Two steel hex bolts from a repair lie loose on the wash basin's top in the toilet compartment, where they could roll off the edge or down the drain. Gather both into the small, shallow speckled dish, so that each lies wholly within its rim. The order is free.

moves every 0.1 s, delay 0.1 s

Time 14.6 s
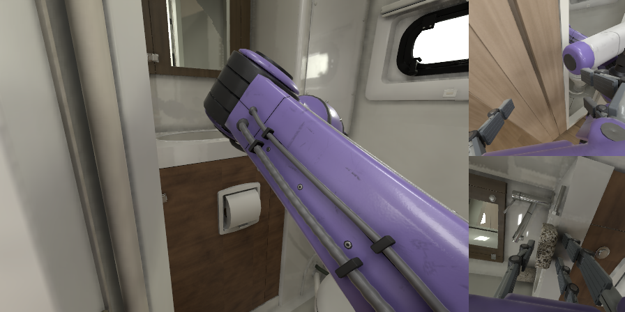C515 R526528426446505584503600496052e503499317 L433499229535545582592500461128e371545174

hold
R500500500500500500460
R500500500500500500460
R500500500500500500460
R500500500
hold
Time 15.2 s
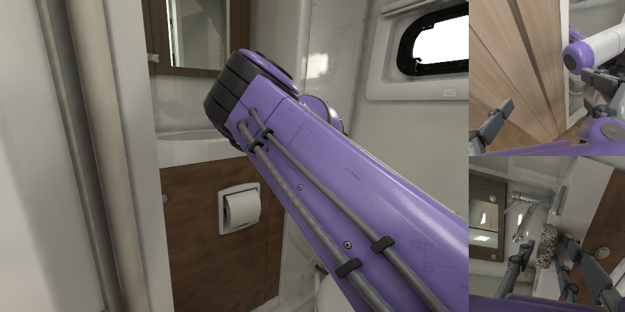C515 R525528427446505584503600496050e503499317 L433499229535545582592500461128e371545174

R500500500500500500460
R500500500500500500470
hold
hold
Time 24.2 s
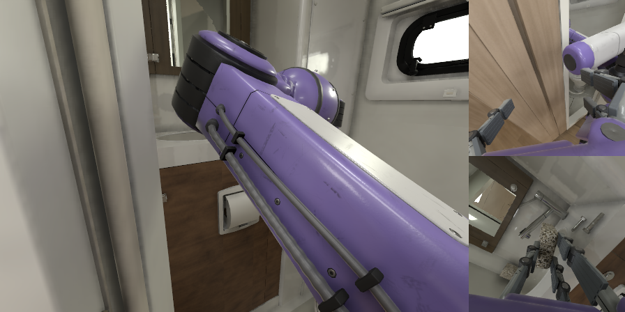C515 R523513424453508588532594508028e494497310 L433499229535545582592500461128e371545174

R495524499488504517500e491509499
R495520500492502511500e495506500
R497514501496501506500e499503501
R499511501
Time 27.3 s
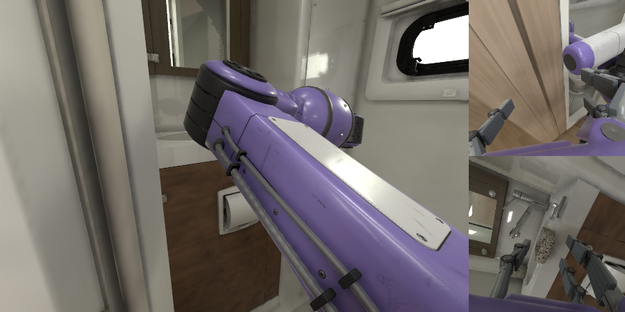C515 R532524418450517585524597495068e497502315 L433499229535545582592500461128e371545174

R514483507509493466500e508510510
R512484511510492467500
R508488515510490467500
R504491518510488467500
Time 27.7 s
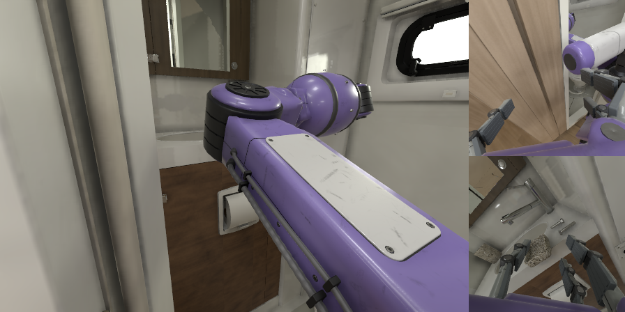C515 R538517422452530582568572513068e500507320 L433499229535545582592500461128e371545174

R503492520510487468500
R503492521509486469500
R503493521509486468500
R503494522509485468500
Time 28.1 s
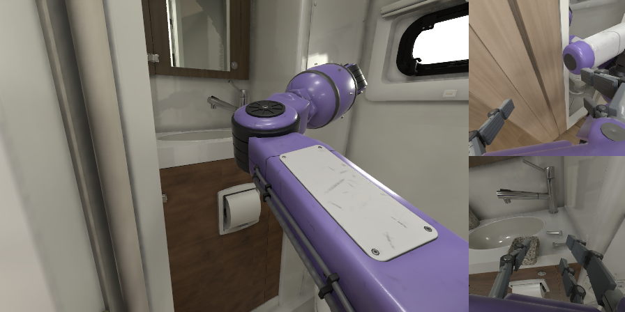C515 R539514431454544577588528537068e510513326 L433499229535545582592500461128e371545174

R502498523508484469500
R501503523506484471500
R500506520504486476500
R500506515503489482500
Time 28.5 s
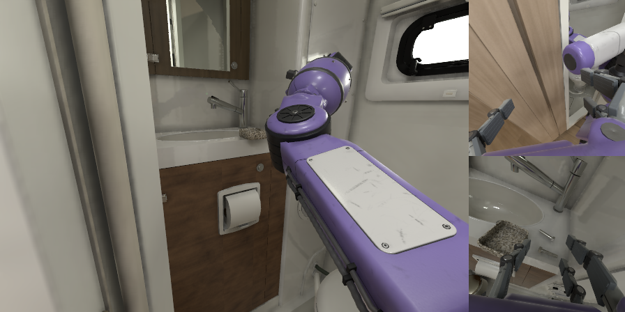C515 R540514440460558571579483559068e524515331 L433499229535545582592500461128e371545174

R500503508502494491500
hold
hold
hold
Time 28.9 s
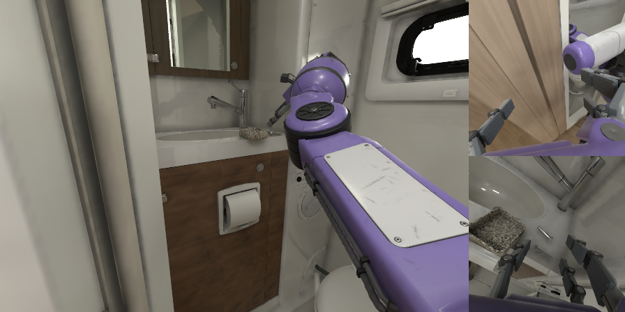C515 R540516443462562568572473565068e532514332 L433499229535545582592500461128e371545174

hold
R500499501500500500500
R499502502
R498506504
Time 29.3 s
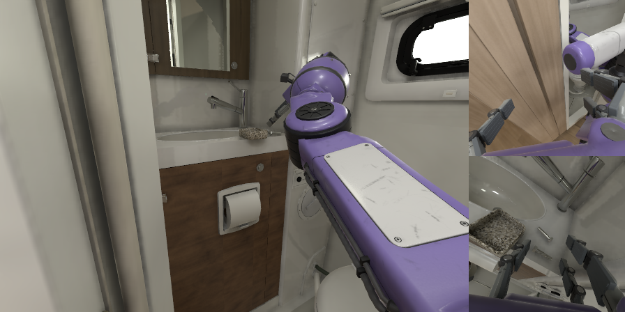C515 R540516444461562569572473564068e532514332 L433499229535545582592500461128e371545174

R496511507500499500500
R495514509
R496514508500499500500
R498511505
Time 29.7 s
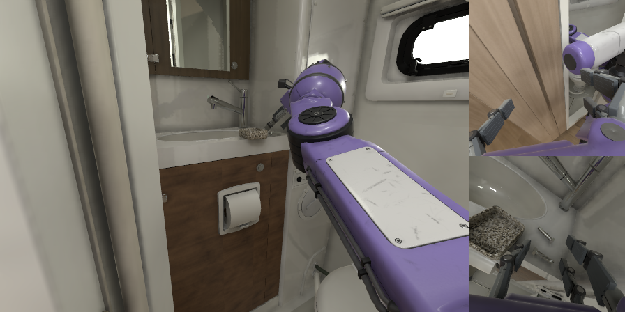C515 R538521447461562568571473565068e534515333 L433499229535545582592500461128e371545174

R500508502
R499506501
R499504500
hold
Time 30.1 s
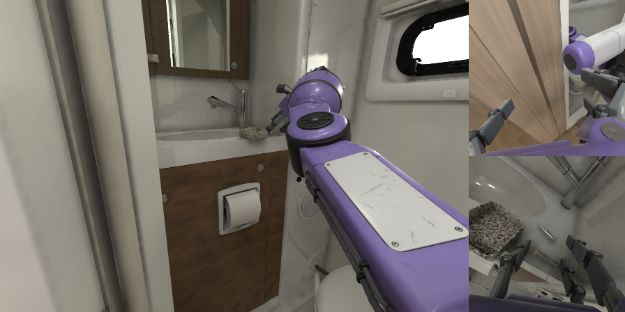C515 R538524448460562568571473566068e534518333 L433499229535545582592500461128e371545174

hold
R500500500
hold
R500500500500500500481
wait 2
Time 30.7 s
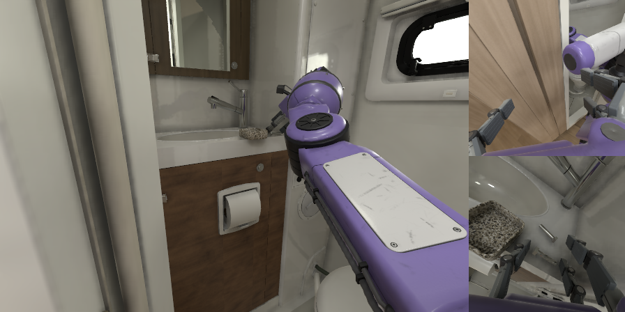C515 R538524448461562568571473565068e533518333 L433499229535545582592500461128e371545174

hold
hold
hold
hold
R500501500500500500496
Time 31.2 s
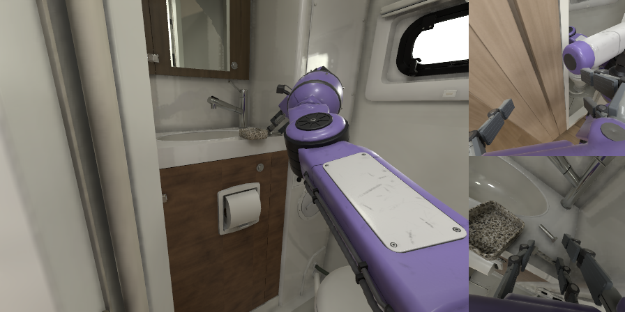C515 R538524448461562568571473565052e533518333 L433499229535545582592500461128e371545174

hold
hold
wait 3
R500497500
R499492500499501501500
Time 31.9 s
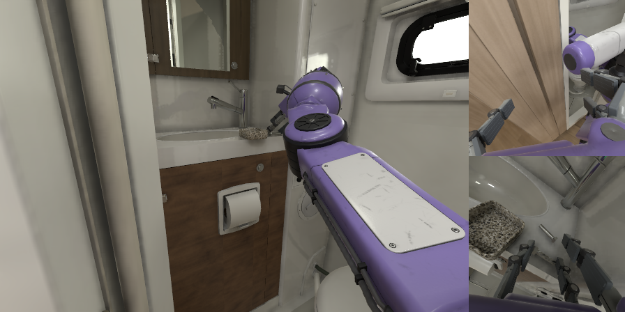C515 R538524448461562568570473565052e533518333 L433499229535545582592500461128e371545174

R497484499498506503500
R494479497497512504500
R486478494496518505500
R479481491495523507500
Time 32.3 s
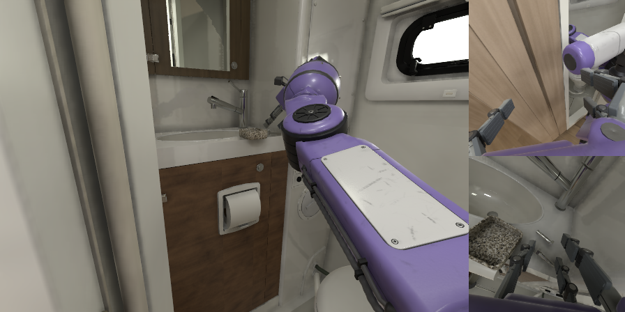C515 R536517447467563570579479557049e531515332 L433499229535545582592500461128e371545174

R478488490495521506500
R488495494
hold
hold
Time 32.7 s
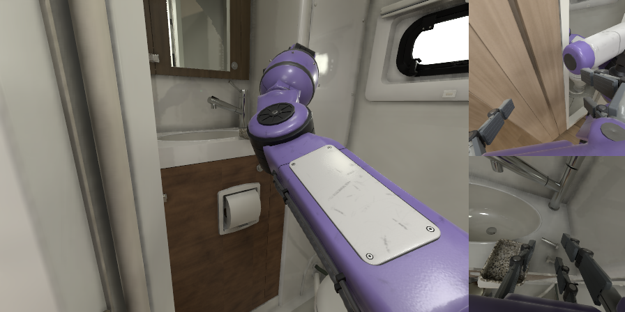C515 R529512444479565573591487538049e518514329 L433499229535545582592500461128e371545174

R500501500500500500500 L500500500
hold
R499500500
hold
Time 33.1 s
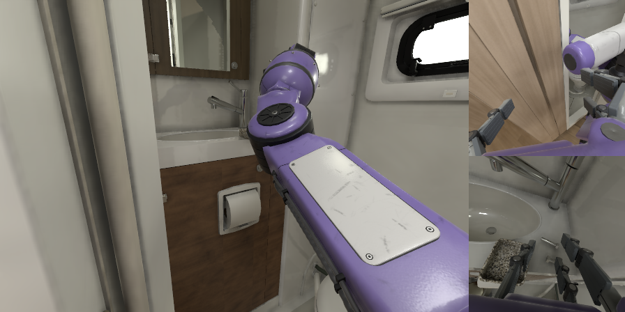C515 R529513444479565573592487538049e517514329 L433499229535545582592500461128e371545174

R500500500500500500520
R504502501500498498500
R509504502500495496500
R515507504500493494500
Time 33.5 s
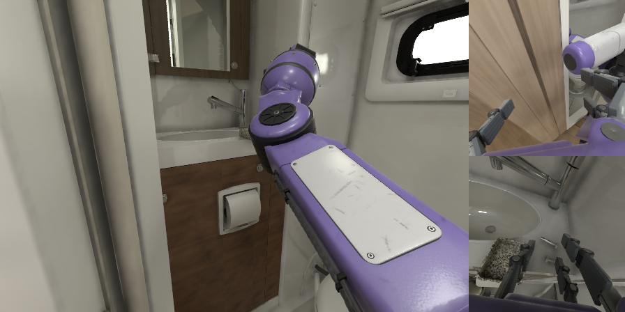C515 R530513444479565573590485540055e518514329 L433499229535545582592500461128e371545174

R518508505499491493500
R515510507499492493500
R511511508500494495500
R505513508
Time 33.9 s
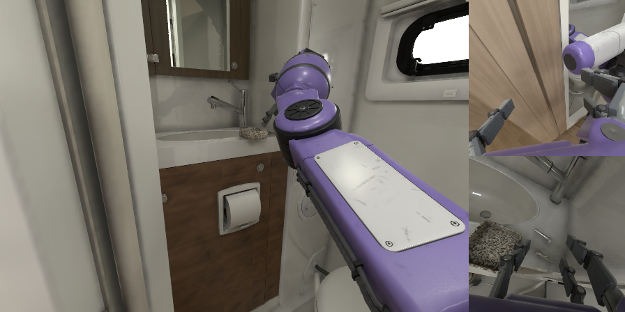C515 R537517446477568569583477550069e528513331 L433499229535545582592500461128e371545174

R501512507500499499500
R499510504
R499508502
R499506501
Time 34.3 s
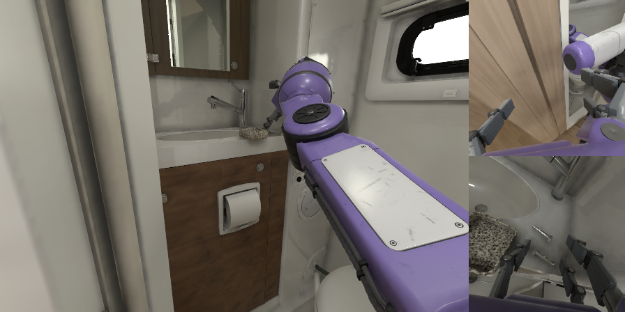C515 R537522449477569569582475552069e532514332 L433499229535545582592500461128e371545174

R500505501
R500503500
hold
R500500500
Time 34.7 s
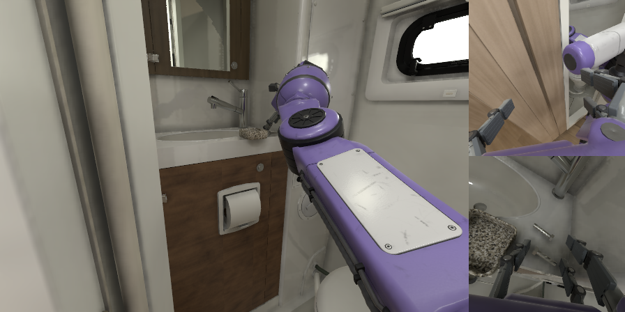C515 R537524449477569569582475552069e530516332 L433499229535545582592500461128e371545174

hold
R501500500500500500482
hold
R500500499
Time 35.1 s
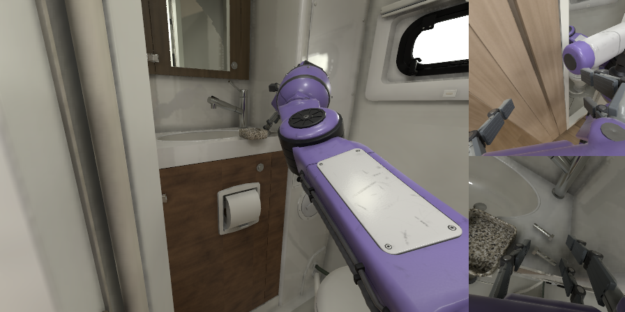C515 R538524449477569569582475552069e530516333 L433499229535545582592500461128e371545174

hold
hold
hold
R500501500
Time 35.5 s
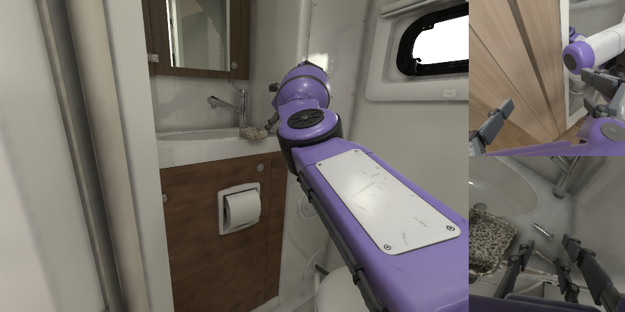C515 R537524449477568569582475552053e530516333 L433499229535545582592500461128e371545174

hold
R500501500500500500497
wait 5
R500499500
R500497501
R500494501
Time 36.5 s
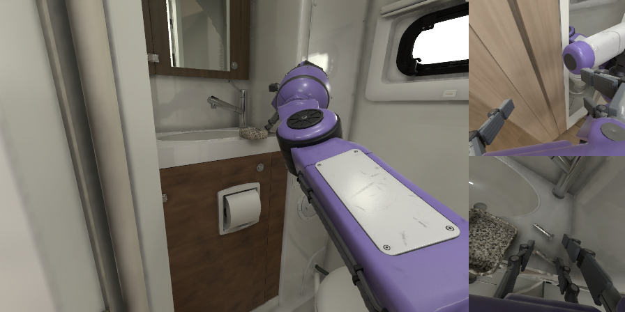C515 R537524449477568569582475552052e530517332 L433499229535545582592500461128e371545174

R500493500
R500494500
R500496500
R500498500
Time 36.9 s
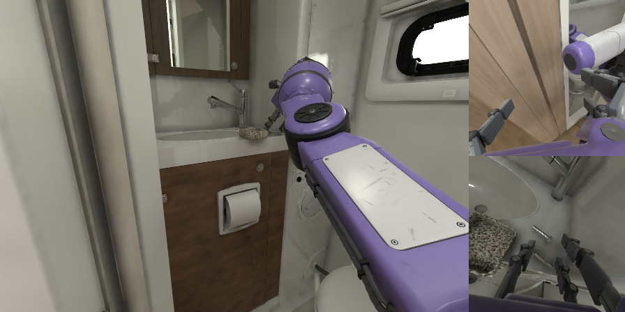C515 R537521449477569569582475552050e532514332 L433499229535545582592500461128e371545174

hold
hold
R498495502501501500517
R494491504502503500500
R487490507504508500500
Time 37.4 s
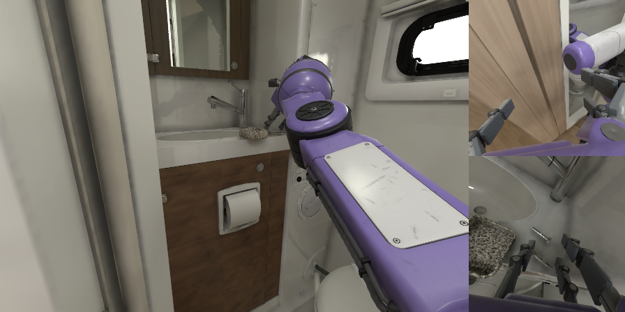C515 R537520450478568570582475551050e533513332 L433499229535545582592500461128e371545174

R481493510506512499500
R479500513506513499500
R482505514506511500500
R490510513504507500500
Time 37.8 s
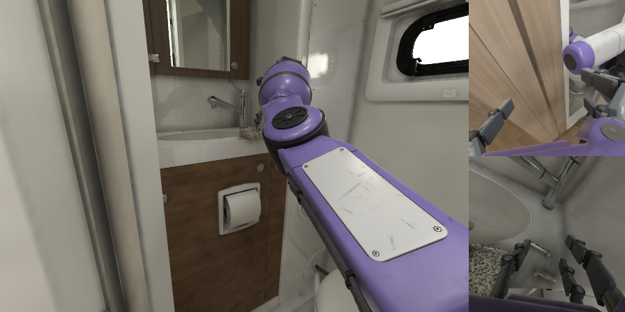C515 R529518454491562578589471534067e524515331 L433499229535545582592500461128e371545174

R496512510
R500512507
R500510504
R499507501
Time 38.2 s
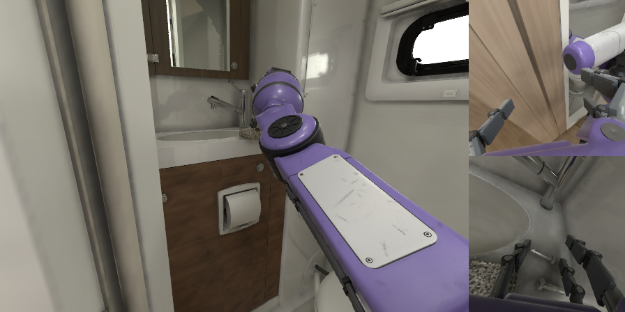C515 R527523458494560580591470530067e523519332 L433499229534545582592500461128e371545174

R499505500
hold
hold
R501501500500500500484
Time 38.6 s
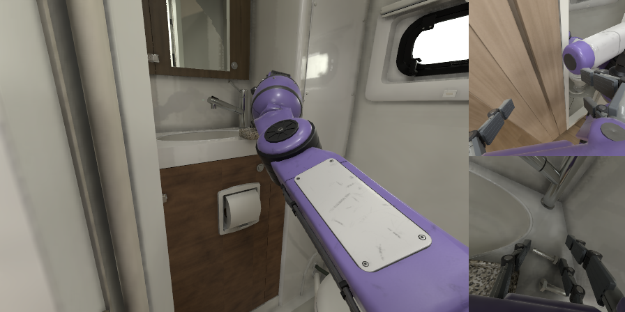C515 R527524458494560580591470530067e522521332 L433499229535545582592500461128e371545174

hold
hold
hold
hold
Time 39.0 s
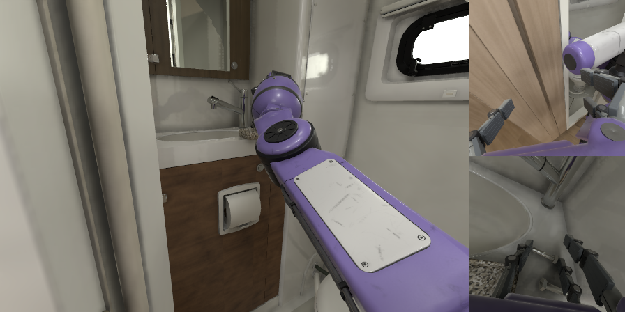C515 R527524458494560580591470530056e522521332 L433499229535545582592500461128e371545174

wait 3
R500499500
R500497500
R500494500
R500492500
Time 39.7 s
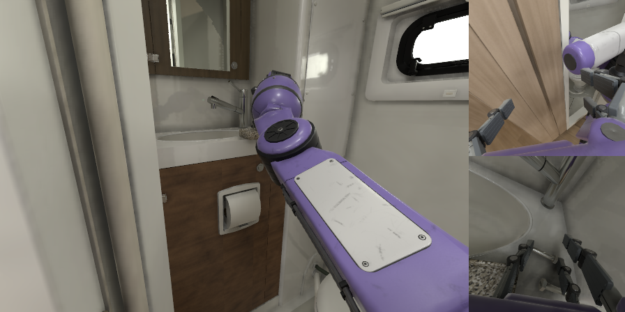C515 R527524458494560580591470530055e522520332 L433499229535545582592500461128e371545174

R500493500
R500495500
R500497500
hold
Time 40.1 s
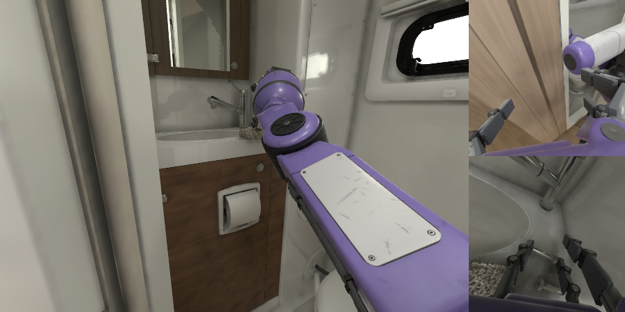C515 R527521458494560580591470530055e524518332 L433499229535545582592500461128e371545174

hold
hold
R498494498499496500500
R496487494499491500500
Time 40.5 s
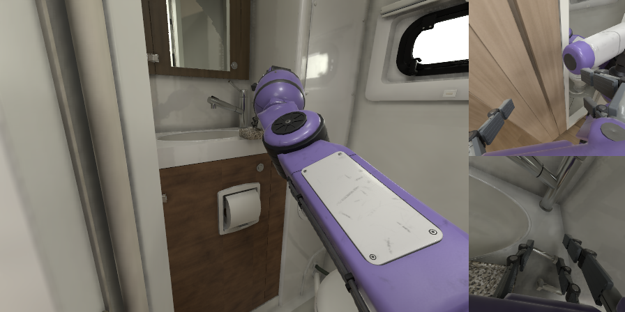C515 R527521458493560579590470531055e524517332 L433499229535545582592500461128e371545174

R495482488499487500500
R492482483498484500500
R489487478498482500500
R487492473498482500500
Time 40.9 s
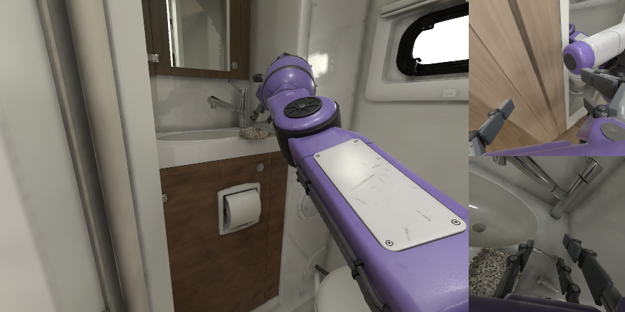C515 R524514452477562575582471549055e528512331 L433499229535545582592500461128e371545174

R483496470497481499500
R483498470497481499500
R486500474497484500500
R487503480497487500500
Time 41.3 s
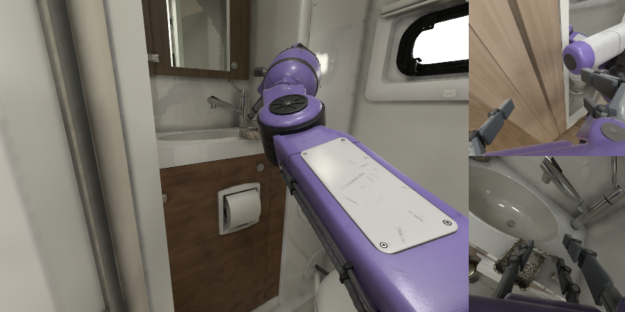C515 R518512440458564565565472570055e521511329 L433499229535545582592500461128e371545174

R490507488498491500500
R494510496499496500500
R498509500
R499506500
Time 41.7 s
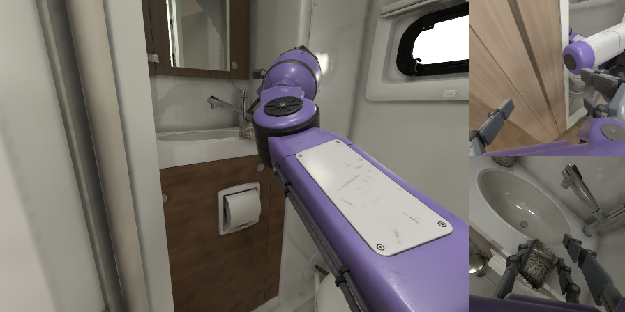C515 R514515436451565558557473578055e518512329 L433499229535545582592500461128e371545174

R500503499
hold
R500500500
hold
R500500500500500500510
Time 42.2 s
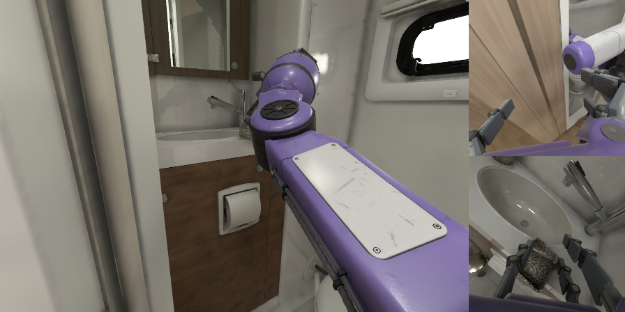C515 R514516436452565558557473578055e517513329 L433499229535545582592500461128e371545174

R500500500500500500507
hold
hold
hold
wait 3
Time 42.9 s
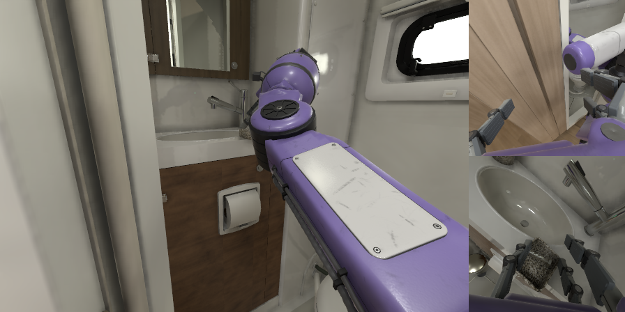C515 R514516436452565558557473578063e517513329 L433499229535545582592500461128e371545174

hold
hold
R503493498496507507506
R507485497492516515500
R510481496489524521500
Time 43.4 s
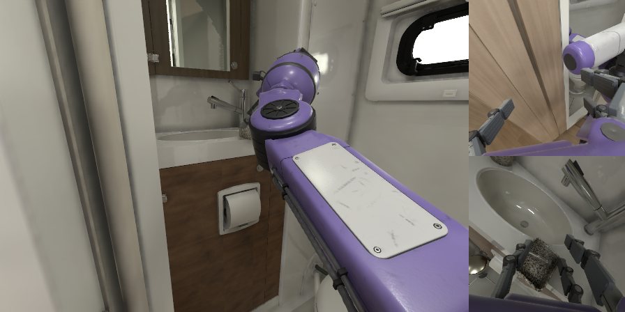C515 R514515435451565559561478576063e517512328 L433499229535545582592500461128e371545174

R511483496486528525500
R511488498485530528500
R512493500484530529500
R512495501484530529500
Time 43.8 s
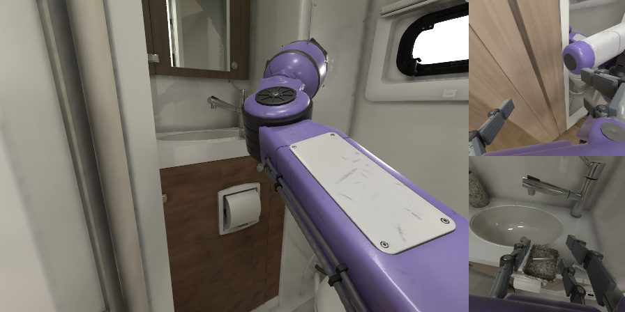C515 R519508434454559566587518545069e513508326 L433499229535545582592500461128e371545174

R511495501484530529500
R511495501484531529500
R512496501484531529500
R511497501484530530500
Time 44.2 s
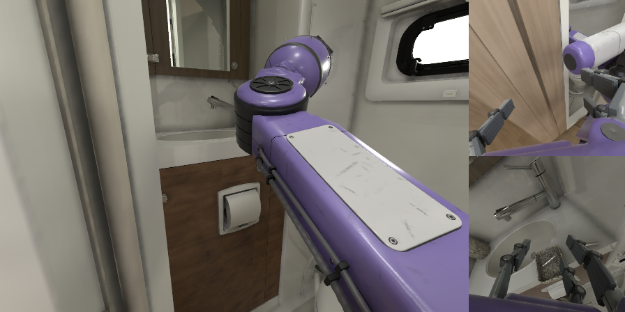C515 R524506434460556572578563495069e510505323 L433499229535545582592500461128e371545174

R511498502485530530500
R511500503485530530500
R511502504486529531500
R511503505487529532500
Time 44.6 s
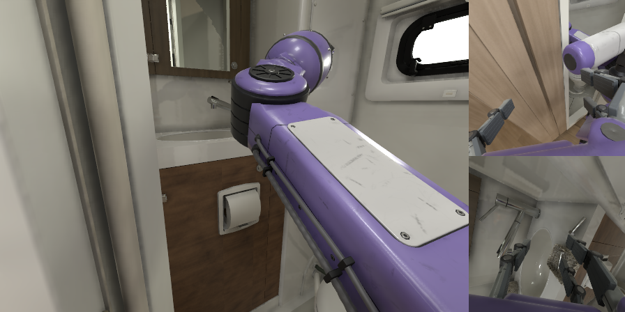C515 R529505435467557576530582452069e509502321 L433499229535545582592500461128e371545174

R511504506487529532500
R511505506487529532500
R511505505487529532500
R510504505488529532500
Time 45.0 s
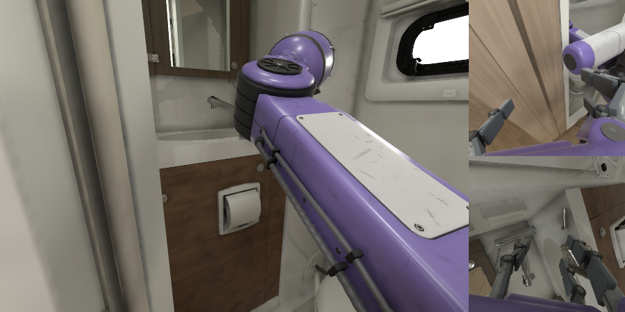C515 R534507437473557577466569437069e511500321 L433499229535545582592500461128e371545174

R510505506488529532500
R510507506487529532500
R510509507487529533500
R508512508488528533500
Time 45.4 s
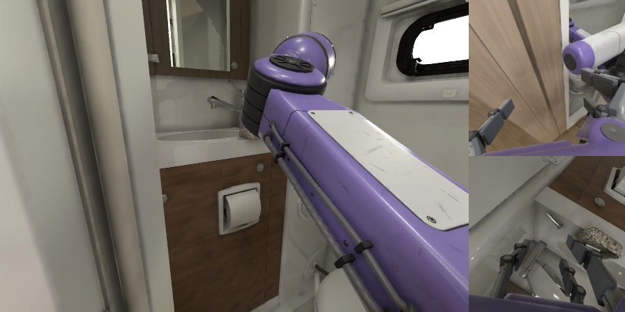C515 R539509440479560577415528455069e514499322 L433499229535545582592500461128e371545174

R508516509489527531500
R505518510491522525500
R502518511493515518500
R500516511496508510500
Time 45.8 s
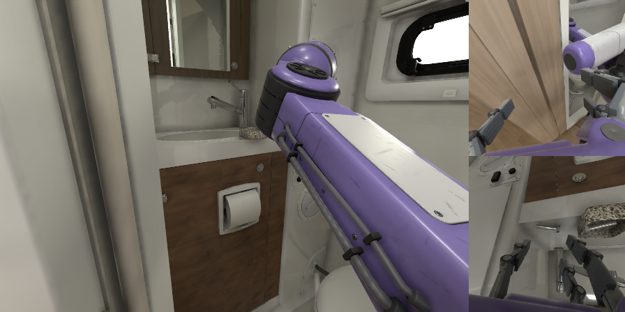C515 R542516444481564575402481491069e520501325 L433499229535545582592500461128e371545174

R499515509499503504500
R498512505
R499509503
R500506501500500500500
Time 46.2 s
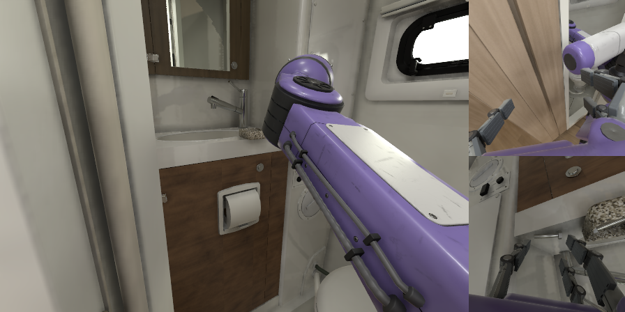C515 R541522448480564574404471499069e522505327 L433499229535545582592500461128e371545174

R500505500
hold
hold
hold
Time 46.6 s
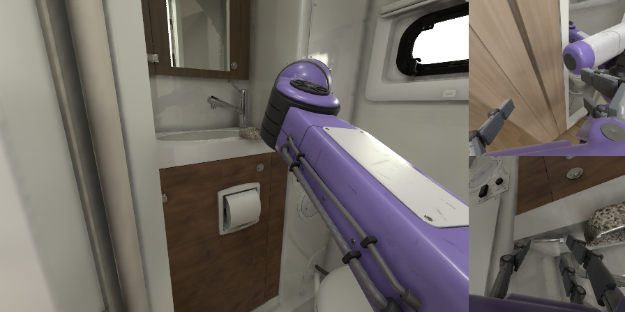C515 R541524448480564574404471499069e522506327 L433499229535545582592500461128e371545174

R500501500500500500483
hold
hold
hold
hold
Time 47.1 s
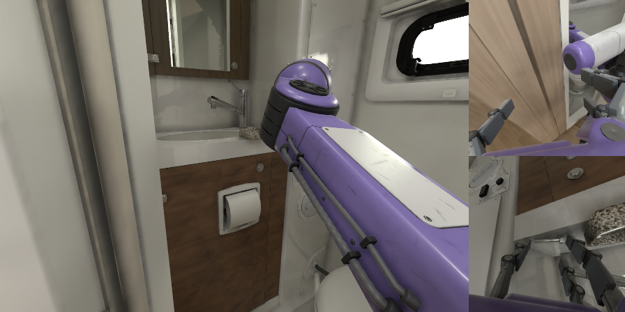C515 R541524448480564574404472499061e521506327 L433499229535545582592500461128e371545174

hold
hold
R500500501500500500495
hold
R500500500
